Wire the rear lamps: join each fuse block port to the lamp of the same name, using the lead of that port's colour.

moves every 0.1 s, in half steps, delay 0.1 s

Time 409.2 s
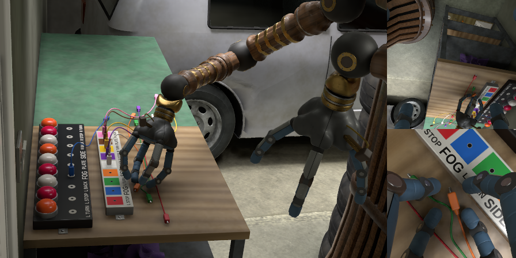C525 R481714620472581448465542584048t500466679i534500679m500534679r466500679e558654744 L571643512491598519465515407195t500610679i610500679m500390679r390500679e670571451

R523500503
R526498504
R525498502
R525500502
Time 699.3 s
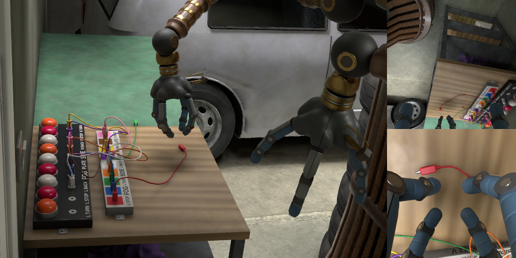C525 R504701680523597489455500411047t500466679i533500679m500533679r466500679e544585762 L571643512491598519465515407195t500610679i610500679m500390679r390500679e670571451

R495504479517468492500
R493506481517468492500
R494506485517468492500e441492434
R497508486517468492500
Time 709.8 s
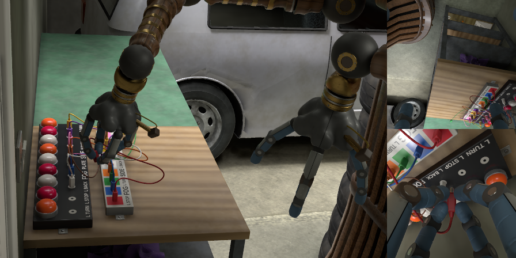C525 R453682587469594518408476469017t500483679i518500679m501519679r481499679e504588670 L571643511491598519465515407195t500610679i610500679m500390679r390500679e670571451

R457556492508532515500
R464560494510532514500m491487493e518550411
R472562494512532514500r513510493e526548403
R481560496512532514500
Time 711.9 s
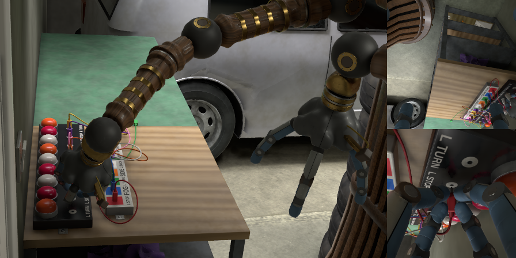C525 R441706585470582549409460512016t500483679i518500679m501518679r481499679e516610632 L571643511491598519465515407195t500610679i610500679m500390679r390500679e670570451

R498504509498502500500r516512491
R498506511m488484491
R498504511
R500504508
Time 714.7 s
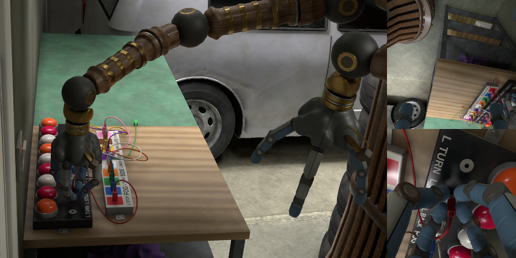C525 R441708586497600505403496523016t500483679i518500679m500519679r481500679e508611661 L571643512491598519465515407195t500610679i610500679m500390679r390500679e670571451

hold
R501504504m486479488
R500504502r521513487
R502506500
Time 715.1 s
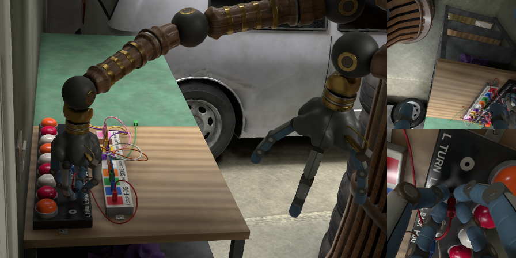C525 R440708586497600504403496523015t500483679i518500679m501518679r481499679e508612661 L571643512491598519465515407195t500610679i610500679m500390679r390500679e670571451

R504508501
R505508503
R505508503
R504510501
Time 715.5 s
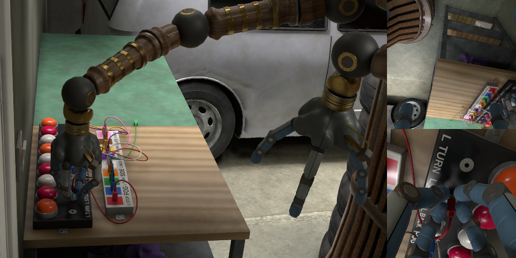C525 R441708586497600505403496523015t500483679i518500679m501518679r482499679e508612661 L571643512491598519465515407195t500610679i610500679m500390679r390500679e670571451

Rr521514487
R505510503
R501506504m485480487
R501504504
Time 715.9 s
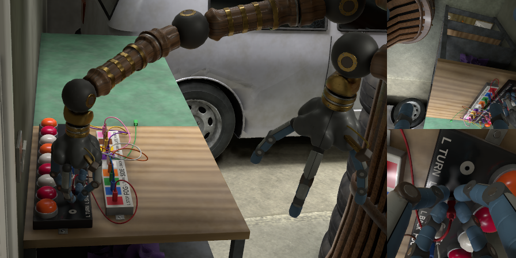C525 R441710585497600504403496523016t500483679i518500679m501518679r482499679e508613660 L571643511491598519465515407195t500610679i610500679m500390679r390500679e670571451

R503504505
R503504505r521515487
hold
R503506503
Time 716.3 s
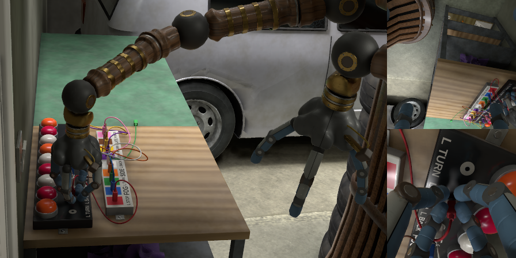C525 R441710585497600504403496523015t500483679i518500679m501518679r482499678e509613660 L571643511491598519465515407195t500610679i610500679m500390679r390500679e670571451

hold
Rr521516487
hold
Rm484479487
Rt500495500i504500501m484484488r516516489
R504506501t500490500i510500501m484491489r509516490
Rt500485499i515500500m484499489r502517490
R504504499t500488500m484501491r499516492
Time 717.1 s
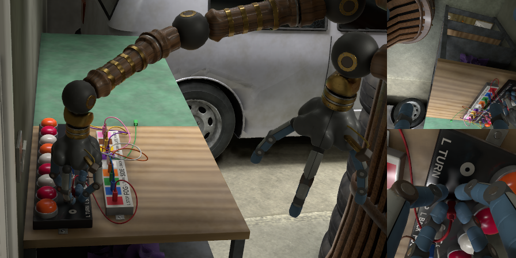C525 R441710585497600504403496523022t500478679i521500679m500519678r481500678e509613660 L571643512491598519465515407195t500610679i610500679m500390679r390500679e670571451

R504500501m486501493r498514494
R502496501m489500496r499511496
R501494504m489500497r499511498
R501492504m490499499r499507500
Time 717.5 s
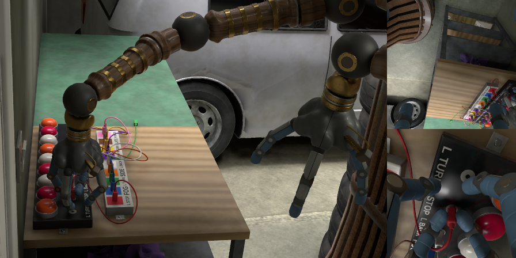C525 R442711583497600504403496523042t500467679i533500679m492529673r472508673e509614659 L571643511491598519465515407195t500610679i610500679m500390679r390500679e670571451

R501490504500500500500m492499500r499505501e502490489
R501486504m495499501r499502501
R501486506m497498501r500501501
Rm499498501r500499502
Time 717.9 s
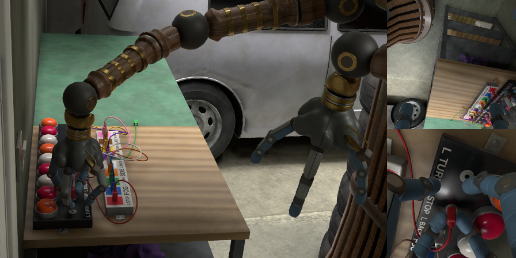C525 R442710583498600504403497523046t500466679i533500679m488532676r468510676e508612659 L571643511491598519465515407195t500610679i610500679m500390679r390500679e670571451

Rm501498501r500498502
R503496503m502498501r500497502
Rm503499501r499497501
Rt500496500i504500500m504504501r495494501
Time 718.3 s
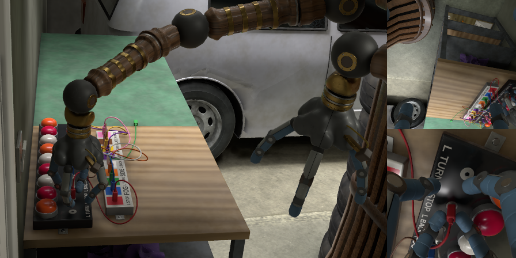C525 R442709584497600504403497523046t500466679i533500679m490532678r468507678e508612659 L571643512491598519465515407195t500610679i610500679m500390679r390500679e670571451

R502498501m504505501r495494501
R504496499m507506501
R504494499m506503501r498498500
R502492501
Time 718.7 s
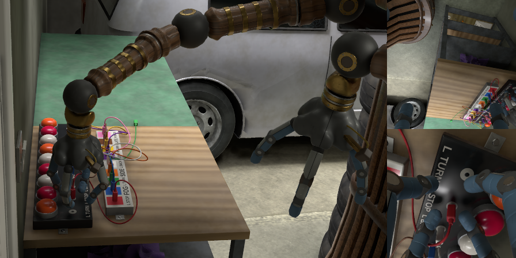C525 R442709583498600504403497523055t500462679i537500679m497537679r463501679e508611659 L571643512491598519465515407195t500610679i610500679m500390679r390500679e670571451

Rm502501500
hold
hold
R501482504t500505500i496500500m500495500r504500500
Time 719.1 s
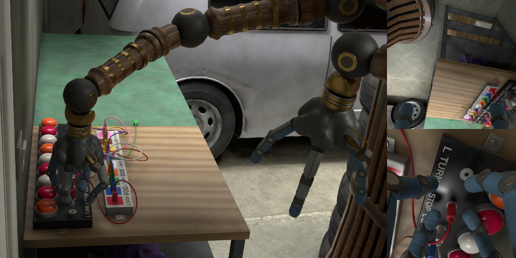C525 R442708583497600504403497523056t500462679i537500679m500538679r463500679e508611659 L571643512491598519465515407195t500610679i610500679m500390679r390500679e670571451

R498468509498500499500t500506500i495500500r505500500
R486460528495500497500t500506500i495500500m500495500
R479462542493500498500t500506500i495500500m500494500r505500500
R483484533495500497500i495500500m500495500r505500500
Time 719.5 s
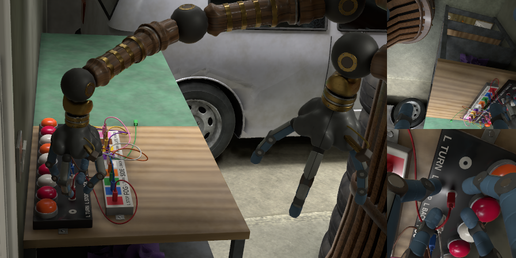C525 R440701588499600501403498523043t500469679i532500679m500532679r468500679e507608666 L571643511491598519465515407195t500610679i610500679m500390679r390500679e670571451

R495512515497500497500t500503499i496500499m500496499r504500499
R501516504t500509496i487500495m500487494r512500495
Rt500501500i499500500m500499500r501500500
Rt500498501
